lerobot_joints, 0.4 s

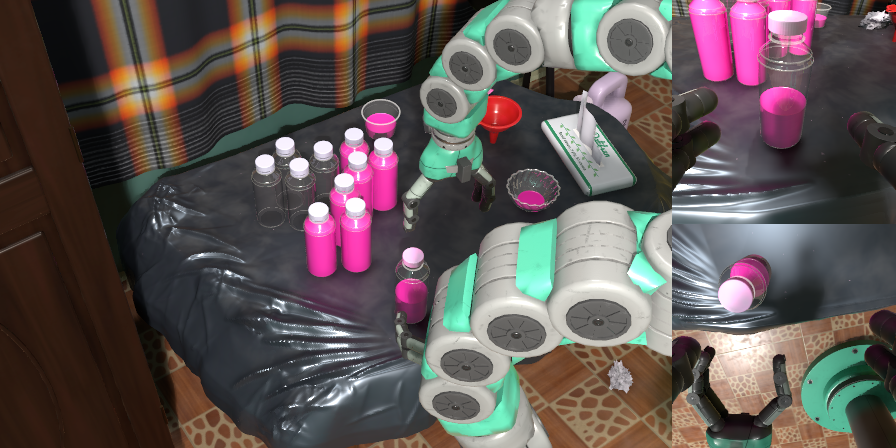R joints -59 25 28 7 -13 23 123, 712 26 239, 0 0 -100, -41 -91 0, 104, tips 0 -61 146, 12 59 147, -12 59 147. L joints 2 31 14 28 120 29 -111, 656 118 114, 82 -51 -25, -53 -85 0, 79, tips 0 49 145, 12 -48 147, -12 -48 147. Camera 177 814 1240, 47 -48 -74, -74 -67 -3
{"right_j1.pos": -59.1, "right_j2.pos": 25.0, "right_j3.pos": 27.7, "right_j4.pos": 7.2, "right_j5.pos": -13.0, "right_j6.pos": 23.4, "right_j7.pos": 123.5, "right_grip.pos": 82, "right_thumb_x.pos": 0.0, "right_thumb_y.pos": -61.3, "right_thumb_z.pos": 145.6, "right_index_x.pos": 11.5, "right_index_y.pos": 59.3, "right_index_z.pos": 146.9, "right_middle_x.pos": -11.5, "right_middle_y.pos": 59.4, "right_middle_z.pos": 147.2, "left_j1.pos": 2.2, "left_j2.pos": 30.6, "left_j3.pos": 14.3, "left_j4.pos": 28.1, "left_j5.pos": 120.3, "left_j6.pos": 29.4, "left_j7.pos": -110.8, "left_grip.pos": 63, "left_thumb_x.pos": 0.0, "left_thumb_y.pos": 48.6, "left_thumb_z.pos": 145.2, "left_index_x.pos": 11.5, "left_index_y.pos": -47.8, "left_index_z.pos": 146.6, "left_middle_x.pos": -11.5, "left_middle_y.pos": -47.9, "left_middle_z.pos": 146.7}

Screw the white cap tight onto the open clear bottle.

{"right_j1.pos": -60.7, "right_j2.pos": 24.7, "right_j3.pos": 28.9, "right_j4.pos": 7.0, "right_j5.pos": -14.4, "right_j6.pos": 23.9, "right_j7.pos": 123.1, "right_grip.pos": 100, "right_thumb_x.pos": 0.0, "right_thumb_y.pos": -74.3, "right_thumb_z.pos": 146.1, "right_index_x.pos": 11.5, "right_index_y.pos": 73.1, "right_index_z.pos": 146.9, "right_middle_x.pos": -11.5, "right_middle_y.pos": 73.2, "right_middle_z.pos": 147.1, "left_j1.pos": 4.4, "left_j2.pos": 30.4, "left_j3.pos": 14.2, "left_j4.pos": 28.5, "left_j5.pos": 117.9, "left_j6.pos": 29.2, "left_j7.pos": -112.2, "left_grip.pos": 63, "left_thumb_x.pos": 0.0, "left_thumb_y.pos": 48.8, "left_thumb_z.pos": 145.2, "left_index_x.pos": 11.5, "left_index_y.pos": -48.1, "left_index_z.pos": 146.6, "left_middle_x.pos": -11.5, "left_middle_y.pos": -48.3, "left_middle_z.pos": 146.7}
